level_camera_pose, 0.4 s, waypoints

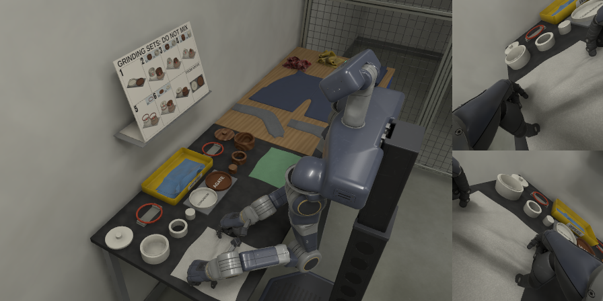R 18 1155 897, -4 100 -7, -89 0 46, 41, tips 15 8 124, 15 85 125, 6 44 75, -10 40 66, -21 39 60. L -72 1155 724, 3 100 6, 89 0 -45, 41, tips 15 -8 125, 15 -85 125, 6 -44 74, -9 -40 66, -21 -39 59. Base. Camera 1170, 0 63 78, 100 -1 0
R504789474496600493411500546041t500500500i500500500m500500500r500500500l500500500 L482789431503600506589500455041t500500500i500500500m500500500r500500500l500500500 B500500500

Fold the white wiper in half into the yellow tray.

R504790474496600494411499546035t501500500i500491500l499500499 L482790431503600506589500455037t501501500i500507500
